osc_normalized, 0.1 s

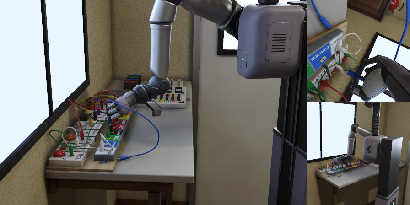R 542 -60 118, 80 -36 -47, 42 91 3, 1, tips 15 28 90, 18 46 91, 6 38 53, -8 36 47. Base. Camera 586 1248 543, -14 -95 -28, -99 15 0

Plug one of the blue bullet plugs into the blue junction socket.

[0.010, -0.007, -0.072, 0.003, 0.002, -0.005, 1.00, 0.000, 0.000, 0.000, 0.000, 0.000, 0.000, 0.000, 0.000, 0.000, 0.000, 0.000, 0.000, 0.000, 0.000, 0.000]
